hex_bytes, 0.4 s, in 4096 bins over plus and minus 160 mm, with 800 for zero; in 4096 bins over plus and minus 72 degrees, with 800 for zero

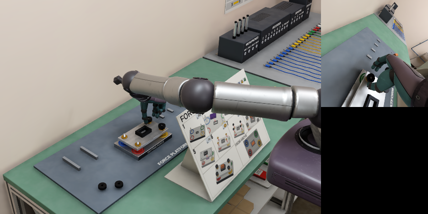R -27 881 1334, 1 100 -1, 62 0 78, 42, tips 15 16 125, 24 73 125, 7 72 125, -10 40 66, -21 39 59. Base. Camera 951, 1 53 85, 100 -1 0

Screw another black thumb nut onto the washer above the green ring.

84C814808800800800BC27FF8387F3800800800800800800800800800800800800800800800
